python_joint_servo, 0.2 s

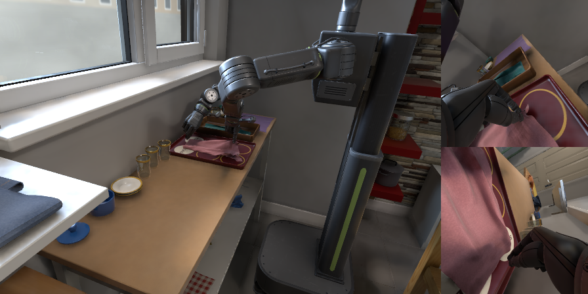R joints 68 -1 -96 47 104 -30 -80, 597 134 45, 47 11 -88, -22 98 1, 0, tips 8 37 105, 15 41 105, 5 38 55, -8 36 48, -18 35 43. L joints 83 44 -121 114 61 -23 9, 403 72 47, 1 -1 -100, -28 96 -1, 0, tips 12 -31 106, 14 -42 105, 5 -38 53, -8 -36 47, -18 -35 43. Torso joints 745. Base. Camera 114 1102 514, 29 -86 -43, -94 -34 5
right.servo_j([1.183, -0.016, -1.672, 0.828, 1.821, -0.518, -1.392])
right.gripper.move(0.000)
right.move_thumb(0.008, 0.037, 0.105)
right.move_index(0.015, 0.041, 0.105)
right.move_middle(0.005, 0.038, 0.055)
right.move_ring(-0.008, 0.036, 0.048)
right.move_little(-0.018, 0.035, 0.043)
left.servo_j([1.441, 0.763, -2.116, 1.987, 1.068, -0.393, 0.159])
left.gripper.move(0.000)
left.move_thumb(0.012, -0.031, 0.106)
left.move_index(0.014, -0.042, 0.105)
left.move_middle(0.005, -0.038, 0.053)
left.move_ring(-0.008, -0.036, 0.047)
left.move_little(-0.018, -0.035, 0.043)
torso.move(0.745)
base.move(0.000, 0.000, 0.000)

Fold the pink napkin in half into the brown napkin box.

right.servo_j([1.214, 0.005, -1.688, 0.882, 1.801, -0.518, -1.330])
right.move_thumb(0.012, 0.038, 0.104)
right.move_middle(0.005, 0.037, 0.060)
right.move_ring(-0.008, 0.034, 0.053)
right.move_little(-0.017, 0.033, 0.048)
left.servo_j([1.472, 0.777, -2.117, 2.017, 1.094, -0.407, 0.152])
left.gripper.move(0.001)
left.move_thumb(0.015, -0.054, 0.096)
left.move_index(0.018, -0.022, 0.095)
left.move_middle(0.005, -0.037, 0.053)
left.move_ring(-0.009, -0.035, 0.047)
